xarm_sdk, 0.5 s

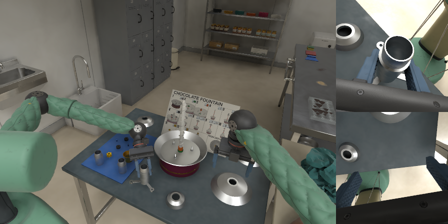R 553 -440 273, 0 0 -100, 0 -100 0, 110. L 540 -84 103, -66 -48 -57, -59 81 0, 42. Base. Camera -77 -417 885, 79 29 -54, 36 -93 3
right.set_servo_cartesian([553.2, -440.1, 273.1, 180.0, 0.1, 0.0])
right.set_gripper_position(850)
left.set_servo_cartesian([539.5, -83.7, 103.4, 180.0, -55.1, -144.0])
left.set_gripper_position(323)
base.move(0.0, 0.0, 0.0)

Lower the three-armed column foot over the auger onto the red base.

right.set_servo_cartesian([553.2, -440.3, 273.2, 180.0, 0.1, 0.0])
left.set_servo_cartesian([578.4, -101.6, 240.8, 180.3, -55.2, -127.6])
left.set_gripper_position(248)
base.move(0.0, -0.1, 0.0)
